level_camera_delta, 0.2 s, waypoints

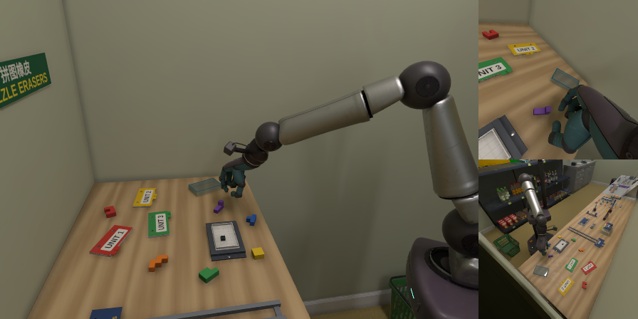R -11 463 778, -11 98 -16, -57 7 82, 11, tips 17 28 106, 18 65 107, 6 43 73, -10 40 66, -21 39 60. Base. Camera 512, 2 41 91, 100 -4 0

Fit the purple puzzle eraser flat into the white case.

R498500501495520514501t500500501i500501500m500500501r500499500l500499500 B500500500
